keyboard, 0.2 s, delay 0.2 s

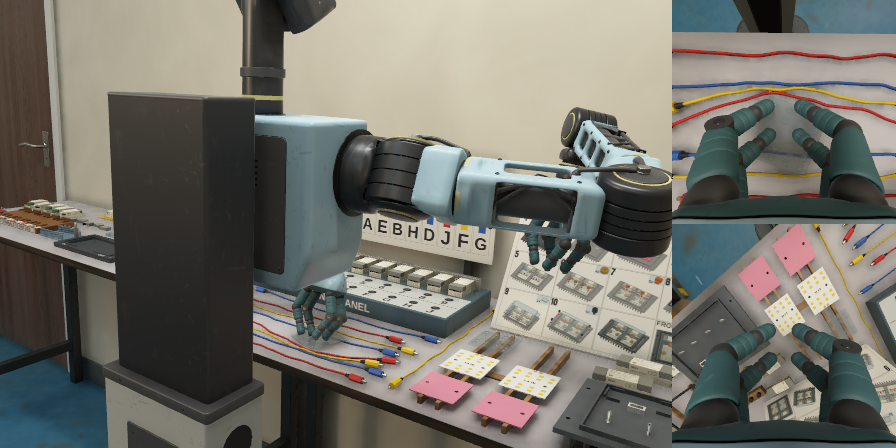R 368 270 987, -20 98 -7, -34 0 94, 16, tips 19 -16 131, 19 16 131, -19 16 131, -19 -16 131. L -27 476 1152, -21 93 -30, -82 1 58, 20, tips 19 18 131, 19 -18 131, -19 -17 131, -19 18 131. Base. Camera 504, 1 22 98, 100 -3 0

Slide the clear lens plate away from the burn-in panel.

L> a10 s14 middle 0 1 -1
